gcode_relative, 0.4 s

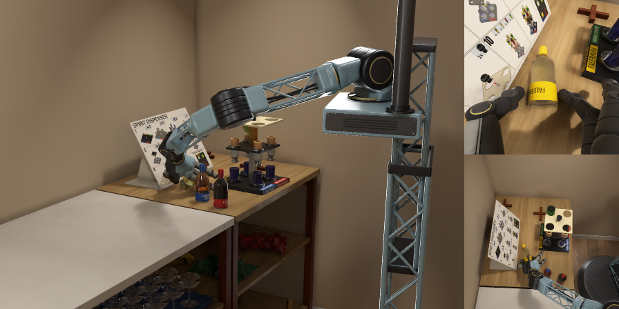R 789 -178 36, 7 -71 -70, -100 -9 -1, 66, tips 0 -45 176, 30 115 165, 0 44 178, -30 122 159. Base. Camera -183 2366 827, 28 -93 -24, -96 -29 1

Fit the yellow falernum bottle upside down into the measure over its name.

G91 G1 X-0.7 Y3.7 Z0.1 A-0.2 B0.0 C0.2 S65.5
M100 (index) 0.0 5.7 -4.8
